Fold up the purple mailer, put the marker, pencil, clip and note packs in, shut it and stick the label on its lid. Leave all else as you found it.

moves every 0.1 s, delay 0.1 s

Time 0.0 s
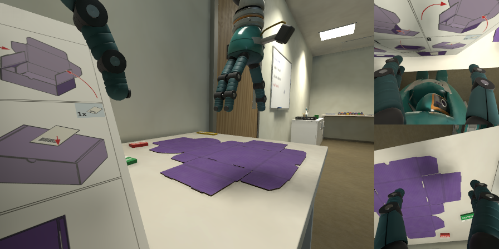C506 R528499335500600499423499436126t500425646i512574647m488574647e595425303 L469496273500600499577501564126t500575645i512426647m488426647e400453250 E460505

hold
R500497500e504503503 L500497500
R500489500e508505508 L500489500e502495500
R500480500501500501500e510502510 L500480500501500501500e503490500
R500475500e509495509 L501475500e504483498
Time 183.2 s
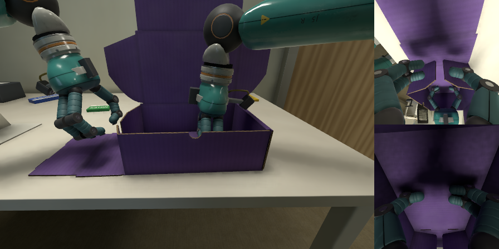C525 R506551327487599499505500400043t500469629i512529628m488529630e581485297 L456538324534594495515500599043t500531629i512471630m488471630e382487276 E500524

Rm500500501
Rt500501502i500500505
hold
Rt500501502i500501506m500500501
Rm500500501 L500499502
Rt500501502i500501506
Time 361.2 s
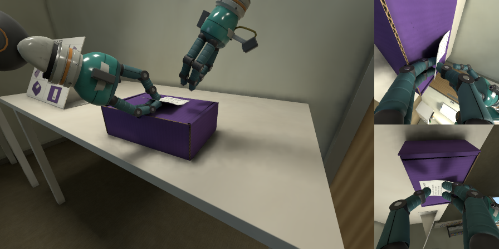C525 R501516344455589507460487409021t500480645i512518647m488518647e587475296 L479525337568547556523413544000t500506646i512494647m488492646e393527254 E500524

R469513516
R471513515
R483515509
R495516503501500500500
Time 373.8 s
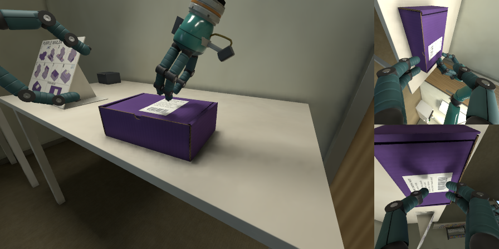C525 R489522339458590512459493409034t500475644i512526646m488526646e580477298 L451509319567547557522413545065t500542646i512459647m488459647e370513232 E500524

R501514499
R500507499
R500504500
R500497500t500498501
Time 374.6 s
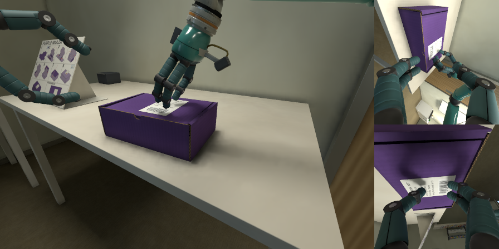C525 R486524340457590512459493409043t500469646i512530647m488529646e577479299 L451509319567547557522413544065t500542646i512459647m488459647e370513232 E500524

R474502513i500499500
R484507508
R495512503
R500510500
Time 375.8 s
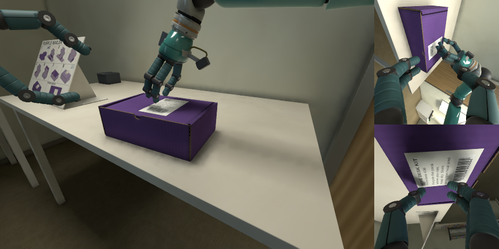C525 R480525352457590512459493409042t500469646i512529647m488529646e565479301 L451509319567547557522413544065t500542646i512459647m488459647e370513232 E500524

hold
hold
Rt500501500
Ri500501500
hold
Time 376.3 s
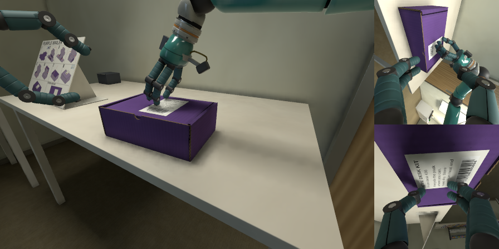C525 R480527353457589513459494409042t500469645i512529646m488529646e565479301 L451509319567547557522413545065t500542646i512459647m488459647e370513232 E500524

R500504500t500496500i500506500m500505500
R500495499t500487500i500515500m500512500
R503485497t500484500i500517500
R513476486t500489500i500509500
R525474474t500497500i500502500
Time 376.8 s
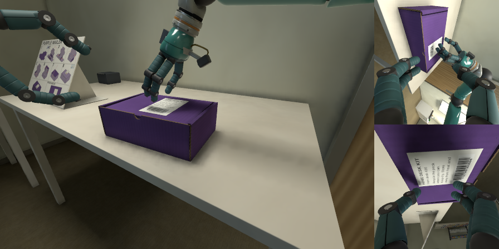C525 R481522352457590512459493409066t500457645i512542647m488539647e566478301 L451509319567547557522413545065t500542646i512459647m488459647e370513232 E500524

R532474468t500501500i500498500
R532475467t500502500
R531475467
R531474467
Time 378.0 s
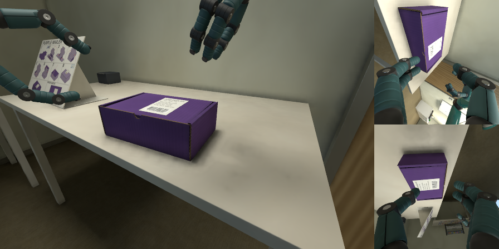C525 R508500324458590512459493409066t500457645i512542646m488540646e600466290 L451509319567547557522413544065t500542646i512459647m488459647e370513232 E500524

hold
hold
hold
hold
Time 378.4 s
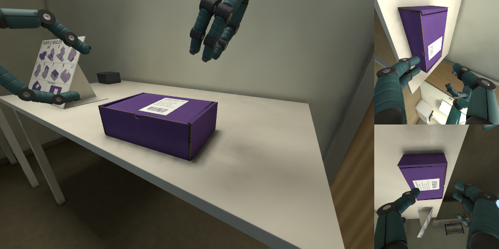C525 R508500324458590512459493409066t500457645i512542646m488540646e600466290 L451509319567547557522413544065t500542646i512459647m488459647e370513232 E500524

hold
hold
hold
hold
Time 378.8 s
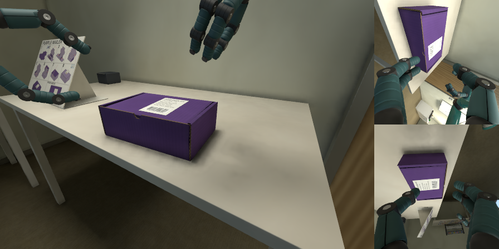C525 R508500324458590512459493409066t500457645i512542646m488540646e600466290 L451509319567547557522413544065t500542646i512459647m488459647e370513232 E500524

done
